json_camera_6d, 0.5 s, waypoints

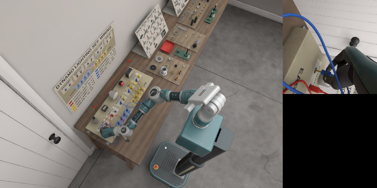R -284 260 1483, -54 -31 78, -77 54 -32, 2, tips 16 33 125, 16 56 125, 6 45 65, -10 42 57, -22 41 52. Base. Camera 1482, 2 -46 -89
{"arm": {"position": [-0.284, 0.260, 1.483], "rotation": [0.322, 0.780, 0.537, -0.775, 0.543, -0.324], "gripper": 0.002, "thumb": [0.016, 0.033, 0.125], "index": [0.016, 0.056, 0.125], "middle": [0.006, 0.045, 0.065], "ring": [-0.010, 0.042, 0.057], "little": [-0.022, 0.041, 0.052]}, "base": [0.000, 0.000, 0.000]}

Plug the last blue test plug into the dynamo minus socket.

{"arm": {"position": [-0.284, 0.264, 1.489], "rotation": [0.322, 0.779, 0.537, -0.775, 0.543, -0.324], "gripper": 0.000, "thumb": [0.016, 0.040, 0.123], "index": [0.017, 0.049, 0.124], "middle": [0.006, 0.045, 0.065], "ring": [-0.010, 0.043, 0.056], "little": [-0.022, 0.042, 0.052]}, "base": [0.000, 0.000, 0.000]}
